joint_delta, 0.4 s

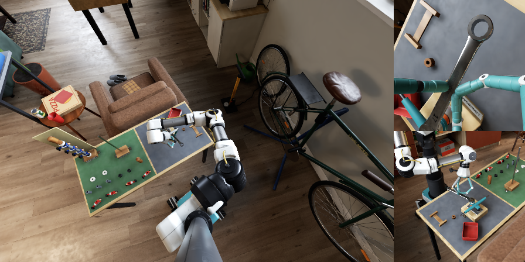R joints 59 34 -76 99 -135 107 148, 490 -192 79, 13 -40 -91, 2 92 -40, 9, tips 0 -23 168, 5 -3 167, -3 -2 167. Torso joints 404. Camera 37 -60 1166, 33 -25 -91, -63 -78 -1

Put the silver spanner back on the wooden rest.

R503475499489498514518511t500529483i476492481m523491480
